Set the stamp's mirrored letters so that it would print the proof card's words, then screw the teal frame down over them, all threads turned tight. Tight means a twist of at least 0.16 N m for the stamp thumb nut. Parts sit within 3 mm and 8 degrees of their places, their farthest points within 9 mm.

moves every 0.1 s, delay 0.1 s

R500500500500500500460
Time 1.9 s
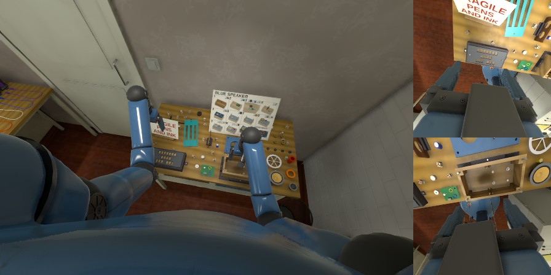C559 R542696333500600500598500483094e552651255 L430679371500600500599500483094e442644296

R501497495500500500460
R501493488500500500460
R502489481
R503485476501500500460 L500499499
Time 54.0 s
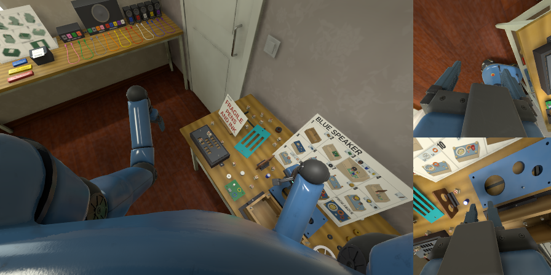C559 R592677295514599509522506403026e548652226 L430679371500600500599500483094e442644296

R551505460497535499500
R548506455497533500500
R544507451497530500500
R538508447496527500500
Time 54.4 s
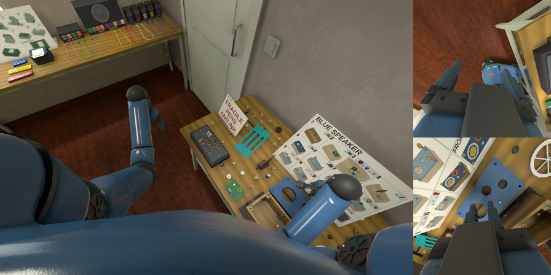C559 R611679279515599500476504403026e547653230 L430679371500600500599500483094e442644296

R533509444497525500500
R527510441498523499500
R522511439498521499500
R517512439498519499500
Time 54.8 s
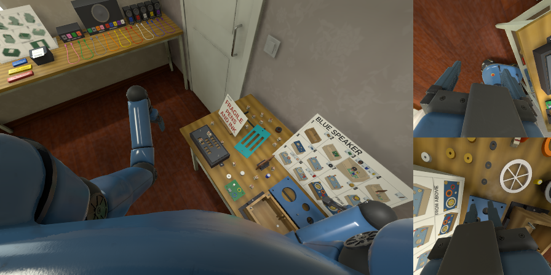C559 R625683254513599491441501419026e547653234 L430679371500600500599500483094e442644296

R513514440498517498500
R510515447498514498500
R507516457498511499500
R505516473498507500500
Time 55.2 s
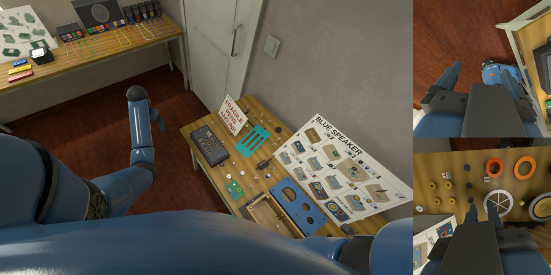C559 R631689229512598487423501437026e547653237 L430679371500600500599500483094e442644296

R503514487499503500500
R501509495
R500504499499501500500
hold
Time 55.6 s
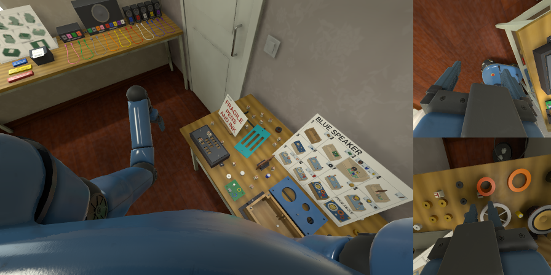C559 R632695222511598485418500442026e548653238 L430679371500600500599500483094e442644296

R501501500
hold
hold
hold
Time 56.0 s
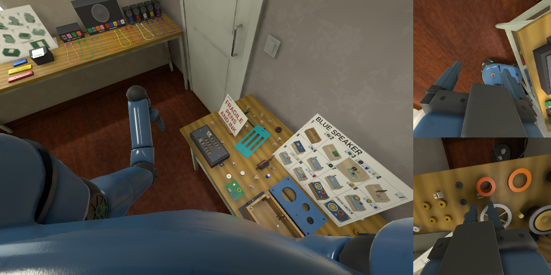C559 R632695222510598484418499443026e548653238 L430679371500600500599500483094e442644296

R502505498500500499500
R504510497
R504512497
R503513497
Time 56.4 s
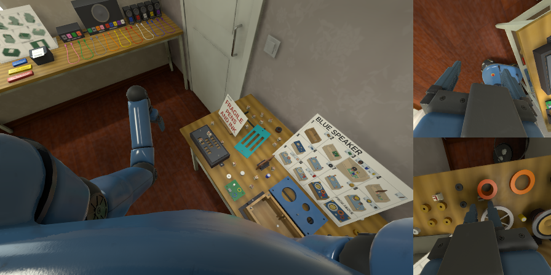C559 R634699221511598484418500443026e549653238 L430679371500600500599500483094e442644296

R502513497
R501510498500500500497
R501506499
R500503499
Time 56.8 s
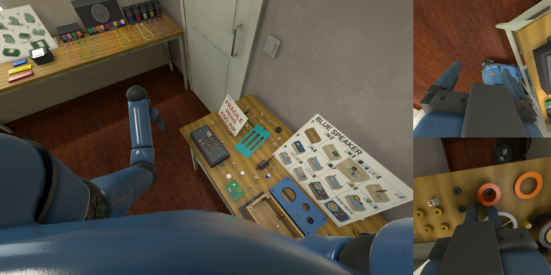C559 R634703220511598484418500443026e549653238 L430679371500600500599500483094e442644296

hold
R500500500
hold
hold
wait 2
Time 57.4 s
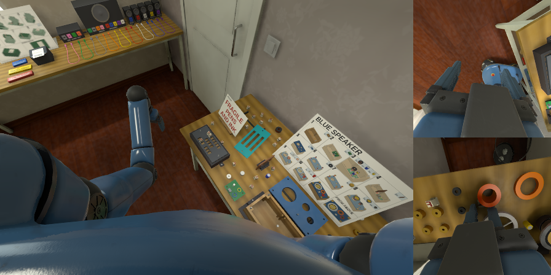C559 R634704220511598484418500443023e549653238 L430679371500600500599500483094e442644296

R500500500500500500497
hold
R500500500500500500497
hold
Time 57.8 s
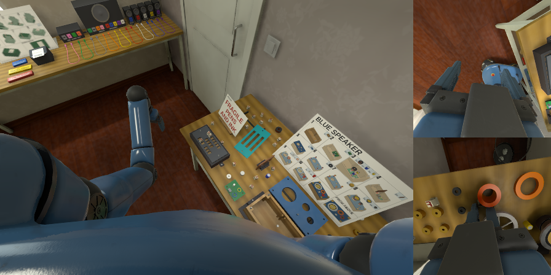C559 R634704220511598484418500443020e549653238 L430679371500600500599500483094e442644296

R500500500500500500497
hold
R500499500500500500497
hold
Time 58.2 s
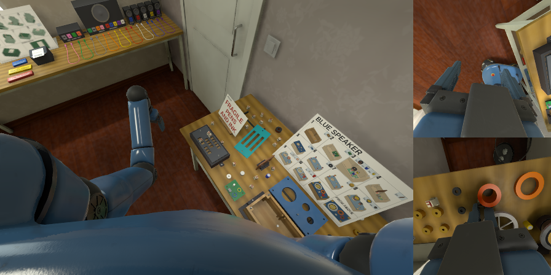C559 R634704220511598484418500443014e549653238 L430679371500600500599500483094e442644296

hold
hold
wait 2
R500493504
R500485508
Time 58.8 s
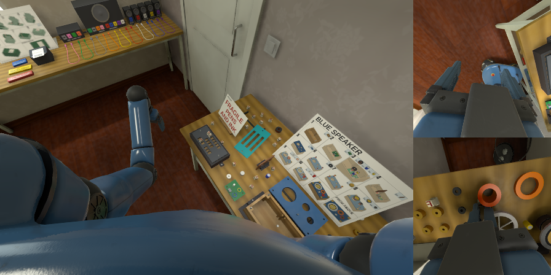C559 R634703221511598484418500443013e549653238 L430679371500600500599500483094e442644296

R500478510
R499475514500498500500
R497479528500494500500
R493486543499490500500
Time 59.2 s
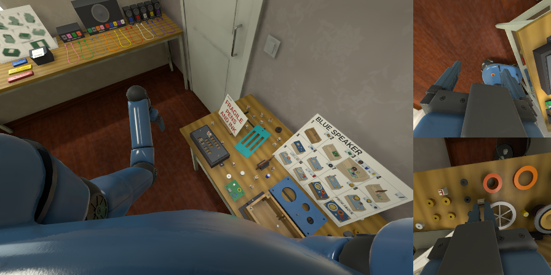C559 R634693229512598484421500439013e549653237 L430679371500600500599500483094e442644296

R490490553499487500500
R487491559499484500500
R483492562499482500500
R479494561500480500500
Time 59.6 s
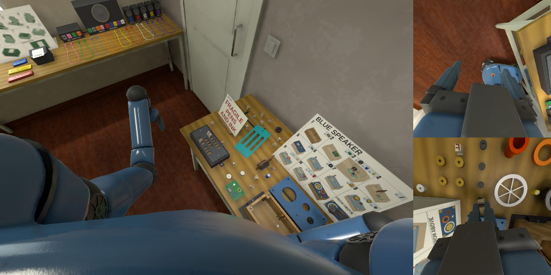C559 R629689250516598485434499425013e547653235 L430679371500600500599500483094e442644296

R474495558500477500500
R469495556499474500500
R464495553499471500500
R460496549499468500500
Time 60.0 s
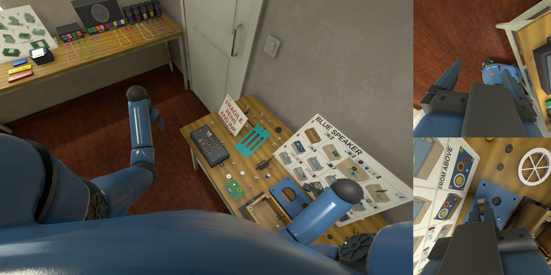C559 R617686276521597489466497406013e548653232 L430679371500600500599500483094e442644296

R458496544500465499500
R457496540500464499500
R458496536500464499500
R459496533500464499500
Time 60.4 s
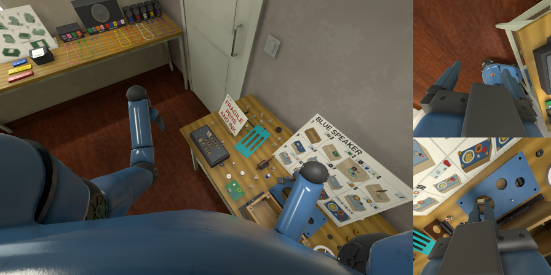C559 R596684297526596502524495403013e550652226 L430679371500600500599500483094e442644296

R460496532500464500500
R460496532500464500500
R460495533500463499500
R459495533500463499500
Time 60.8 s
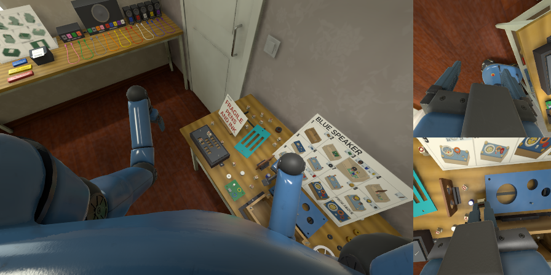C559 R580682309524596514566494425013e552653227 L430679371500600500599500483094e442644296

R458494534501464499500
R456494536501465499500
R453495539501465499500
R450495541501466500500
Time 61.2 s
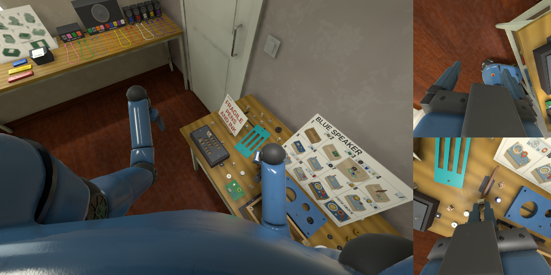C559 R561680324516596525595492471013e555653234 L430679371500600500599500483094e442644296

R449497542501468500500
R448499542502470500500
R446501541502474500500
R447503539502477500500
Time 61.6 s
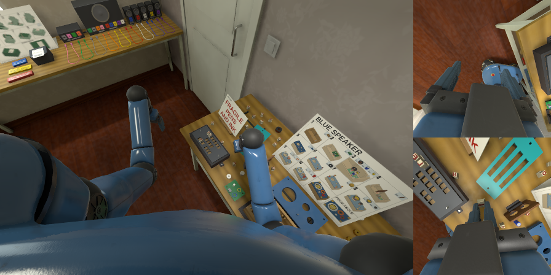C559 R536679344502595531597491521013e551652253 L430679371500600500599500483094e442644296

R448505536501479500500
R451507533501482500500
R458507528502486501500
R467508522501489501500
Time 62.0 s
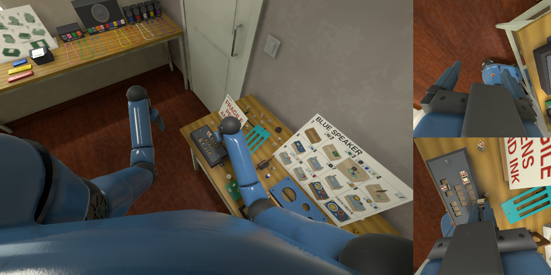C559 R516682357495595532589490544013e546649265 L430679371500600500599500483094e442644296

R480509513501493501500
R490509507501496501500
R497506503
R499503501
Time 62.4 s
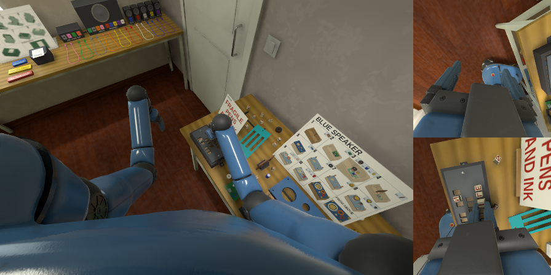C559 R508686363491594532585490552013e542646271 L430679371500600500599500483094e442644296

hold
hold
hold
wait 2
R501506499
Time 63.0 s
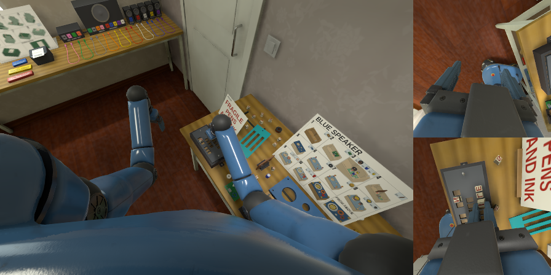C559 R508686363491594532585490552013e542646271 L430679371500600500599500483094e442644296

R501512499501500500500
R501512499
R500509499
R500506499
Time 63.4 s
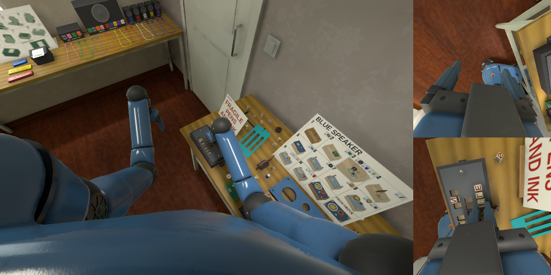C559 R509691362491594533585490552013e542647269 L430679371500600500599500483094e442644296

R500503499
R500501498
R499501498499500500500
R500502499495500500500
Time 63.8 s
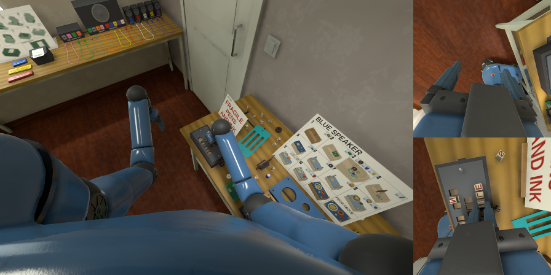C559 R508692362491594533585490552013e543647269 L430679371500600500599500483094e442644296

R501502500490500500500
R501503501489500501500
R501504501490500501500
R501502501494500500500
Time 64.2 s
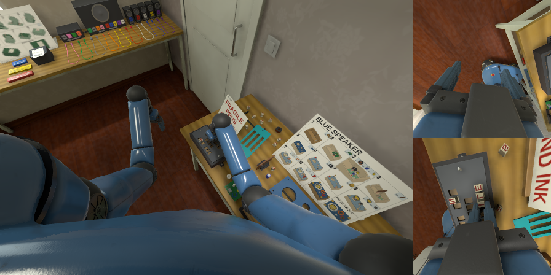C559 R508693362490597520585498553013e541644274 L430679371500600500599500483094e442644296

hold
hold
R500500500500500500507
hold
hold
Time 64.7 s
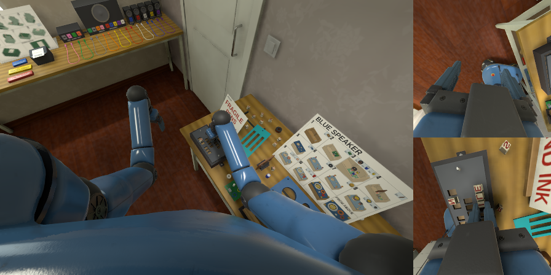C559 R508693363490598517585500553013e541643278 L430679371500600500599500483094e442644296

hold
R500498500
R500490500
R502482498500498500500
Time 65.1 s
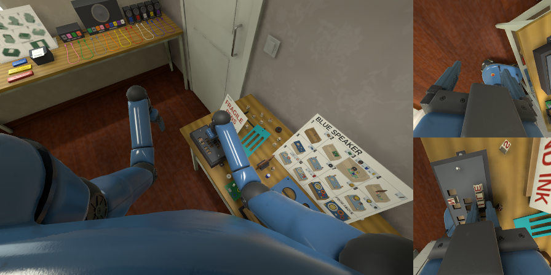C559 R508693363490598516585500553020e541643278 L430679371500600500599500483094e442644296

R510478487499489499500
R520478474497480497500
R525486467496473496500
R527495466496469496506
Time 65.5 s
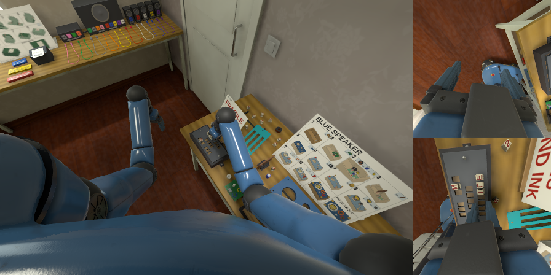C559 R514683355489599512571499570020e544645273 L430679371500600500599500483094e442644296

R526500468496467495500
R525503471497467494500
R525508471497468494500
R525512470498469494500
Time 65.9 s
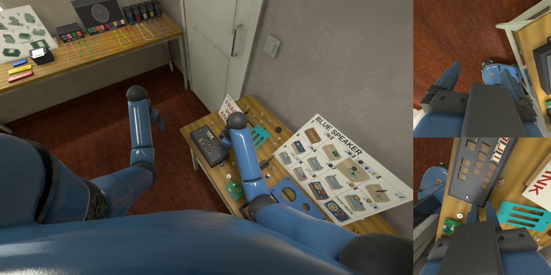C559 R526684341494600503529499596026e548649264 L430679371500600500599500483094e442644296

R522518474499474495500
R518522480499480496500
R510520489500487498500
R503515496500494499500
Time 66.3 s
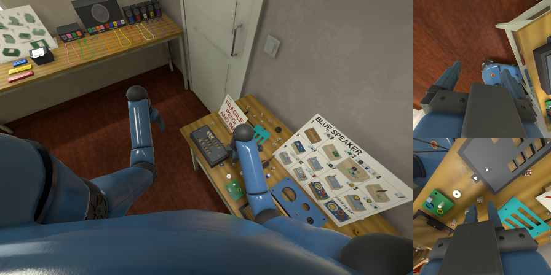C559 R534691332499600500496500600026e551651256 L430679371500600500599500483094e442644296

R501509499
hold
R500500500
hold
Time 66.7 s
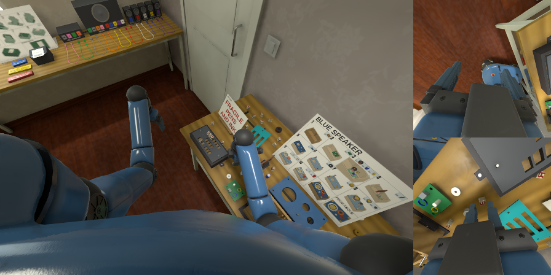C559 R535696331500600500490500600026e551652254 L430679371500600500599500483094e442644296

hold
R499509500
R499517500500501500500
R499518500
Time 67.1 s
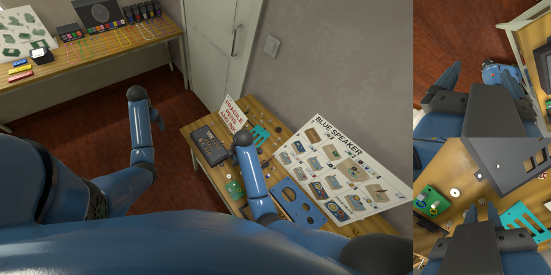C559 R535698331500600500490500600026e551652254 L430679371500600500599500483094e442644296

R500514500500500500497
R500508500
R500503500
hold
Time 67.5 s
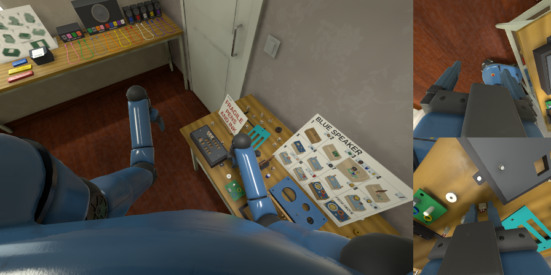C559 R535704331500600500491500600026e551652253 L430679371500600500599500483094e442644296

hold
R500500500500500500497
hold
R500499500500500501497
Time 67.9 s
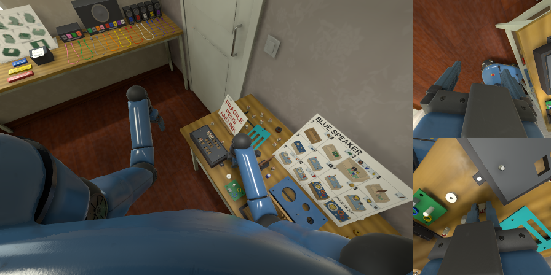C559 R535704331500600500491500600020e551652253 L430679371500600500599500483094e442644296

hold
R500500500500500500497
hold
R500500500500500500497
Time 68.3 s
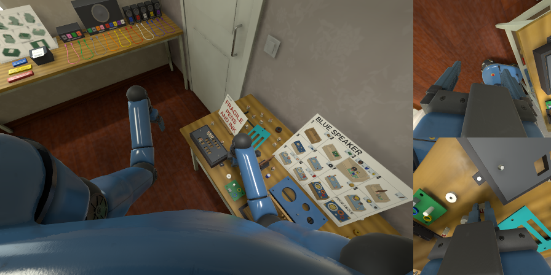C559 R535704331500600500491500600014e551652253 L430679371500600500599500483094e442644296

hold
R500497500
R500488499
R498476501501503500500
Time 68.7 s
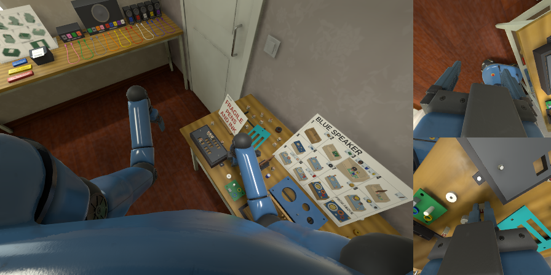C559 R535703331500600500491500600013e551652253 L430679371500600500599500483094e442644296

R492463506502513501500
R485456512502523503500
R477462518502529504500
R470472523504533503500
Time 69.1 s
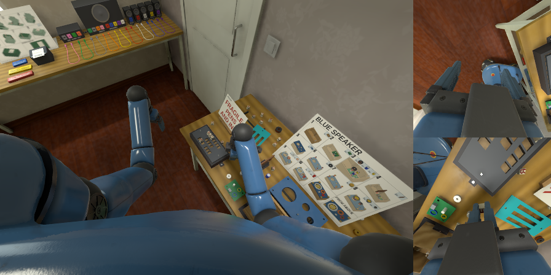C559 R528684336497600504522497598013e549650260 L430679371500600500599500483094e442644296

R468481525504534503500
R468488527504534503500
R466494528505532502500
R466499527505529501500
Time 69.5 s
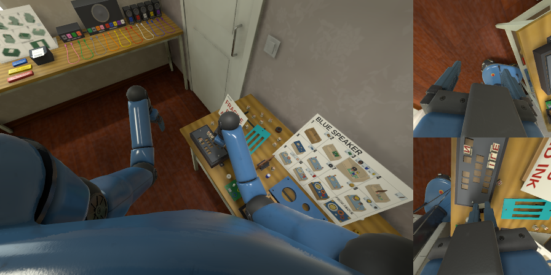C559 R514679348497599512567492574013e542646270 L430679371500600500599500483094e442644296

R471505523504523501500
R478511518503516501500
R488513510502509500500
R496511503501504500500
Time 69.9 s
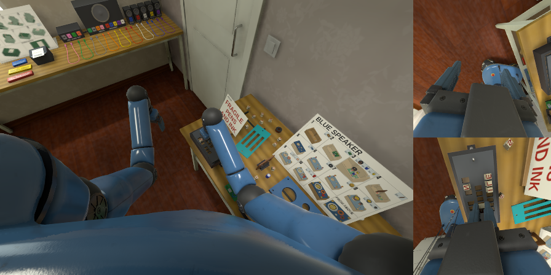C559 R504682356501599517584490554013e537643275 L430679371500600500599500483094e442644296

R499506500
R500503500
hold
hold
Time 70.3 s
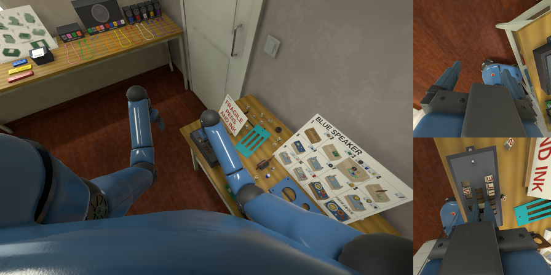C559 R503685356501599517585490552013e536643276 L430679371500600500599500483094e442644296

hold
hold
hold
R501508499
R501515499
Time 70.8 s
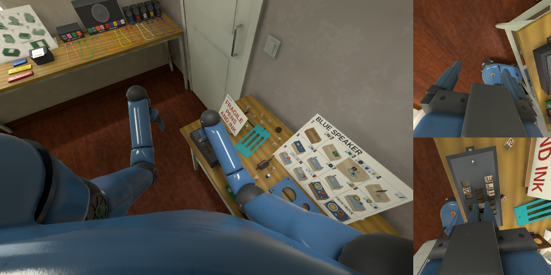C559 R503685356501599517585490552013e537643275 L430679371500600500599500483094e442644296

R500514499
R500509500
R500506500
R500503499
